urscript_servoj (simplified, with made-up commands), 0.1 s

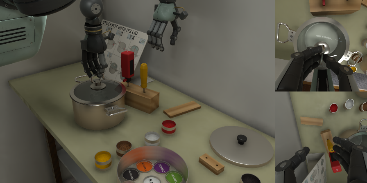R joints 110 16 -117 80 -73 23 -18, 603 -106 288, 0 0 -100, -99 15 0, 58, tips 0 -39 145, 23 37 146, 0 37 146, -23 37 146. L joints 117 7 -130 121 -47 6 -74, 396 46 194, 1 1 -100, -1 -100 -1, 3, tips 0 12 147, 23 -7 146, 0 -9 146, -23 -12 147. Torso joints 891. Base. Camera -158 -659 588, 65 59 -47, 67 -74 0
right: servoj([1.9240, 0.2738, -2.0370, 1.3955, -1.2692, 0.3944, -0.3225])
right: rq_move(137)
right: set_thumb([0.000, -0.039, 0.145])
right: set_index([0.023, 0.037, 0.146])
right: set_middle([0.000, 0.037, 0.146])
right: set_ring([-0.023, 0.037, 0.146])
left: servoj([2.0356, 0.1306, -2.2635, 2.1154, -0.8270, 0.0971, -1.2901])
left: rq_move(249)
left: set_thumb([0.000, 0.012, 0.147])
left: set_index([0.023, -0.007, 0.146])
left: set_middle([0.000, -0.009, 0.146])
left: set_ring([-0.023, -0.012, 0.147])
set_torso([0.891])
set_base([0.000, 0.000, 0.0000])

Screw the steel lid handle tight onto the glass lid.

right: servoj([1.9246, 0.2735, -2.0370, 1.3948, -1.2697, 0.3952, -0.3230])
right: set_index([0.023, 0.038, 0.146])
right: set_ring([-0.023, 0.038, 0.146])
left: servoj([2.0830, 0.0957, -2.3208, 2.1219, -0.7457, 0.1081, -1.7903])
left: rq_move(255)
left: set_thumb([0.000, -0.006, 0.139])
left: set_index([0.023, 0.001, 0.143])
left: set_middle([0.000, 0.008, 0.138])
